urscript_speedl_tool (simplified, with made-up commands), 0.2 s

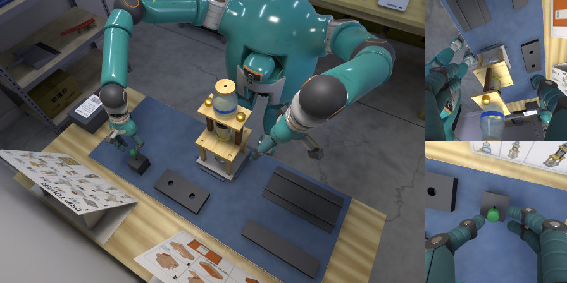R -317 788 473, -7 99 -15, -96 -2 29, 30, tips 0 -24 145, 12 23 147, -12 23 146. L 134 550 333, -15 97 21, -83 0 -56, 100, tips 0 59 146, 12 -58 147, -12 -58 147. Base. Camera 943, -2 85 53, 100 3 0

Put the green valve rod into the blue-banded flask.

right: speedl(in_tool([-0.003, -0.005, 0.017, 0.02, 0.00, 0.00]), a=5)
right: rq_move(193)
right: set_thumb([0.000, 0.000, 0.000])
right: set_index([0.000, 0.000, 0.000])
right: set_middle([0.000, 0.000, 0.000])
left: speedl(in_tool([0.000, 0.000, 0.000, 0.00, 0.00, 0.00]), a=5)
left: rq_move(53)
left: set_thumb([0.000, 0.000, 0.000])
left: set_index([0.000, 0.000, 0.000])
left: set_middle([0.000, 0.000, 0.000])
set_base([0.000, 0.000, 0.00])
